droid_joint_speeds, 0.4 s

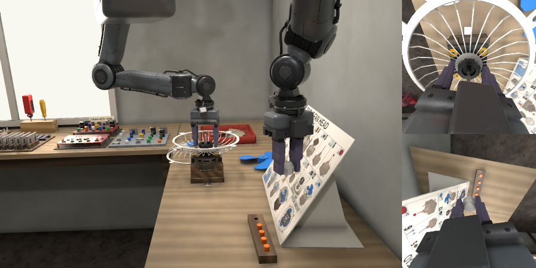R joints 77 76 -123 125 -52 -27 -139, 250 -360 207, 0 0 -100, -100 2 0, 30. L joints -21 15 -36 114 34 -88 61, 245 129 131, 1 0 -100, 83 -56 1, 64. Torso joints 596. Base. Camera -157 -940 473, 33 91 -26, 94 -35 -4

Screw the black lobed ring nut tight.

[0.00, 0.00, 0.00, 0.00, 0.00, 0.00, 0.00, 1.00, 0.18, 0.00, -0.27, -0.10, 1.00, -0.05, 1.48, 0.32, 0.000, 0.000, 0.000, 0.000]
